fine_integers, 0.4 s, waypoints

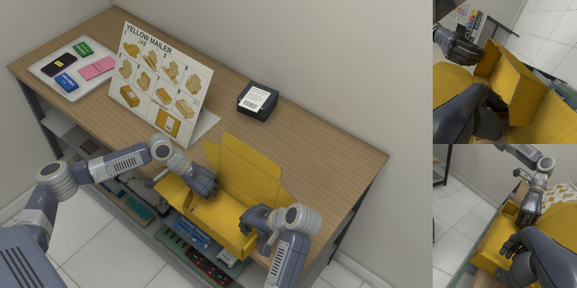R 565 -95 953, -1 1 -100, 2 100 1, 24, tips 15 27 124, 21 66 126, 4 66 125, -12 67 122, -27 70 109. L 614 117 901, 39 -3 -92, 7 100 0, 0, tips 15 -40 123, 21 -52 125, 4 -51 125, -12 -48 120, -27 -48 108. Base. Camera 96 -355 2011, 48 40 -78, 64 -77 0
56539,-9534,95349,-350,-31326,-165,2446,1479,2691,12411,2067,6626,12573,428,6647,12529,-1227,6692,12183,-2702,6971,10936,61438,11667,90100,965,27347,-223,0,1497,-3965,12292,2087,-5242,12544,355,-5065,12479,-1239,-4831,12025,-2709,-4802,10850,0,0,0

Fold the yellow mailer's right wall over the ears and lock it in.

56895,-11605,96144,-386,-31318,-64,2457,1502,2734,12419,2063,6620,12575,431,6640,12531,-1228,6686,12186,-2711,6986,10938,61392,11621,89918,990,27410,-214,0,1862,-6631,11026,1946,-3110,11428,401,-4669,12309,-1179,-4532,11864,-2776,-4723,10847,10,-4,-2
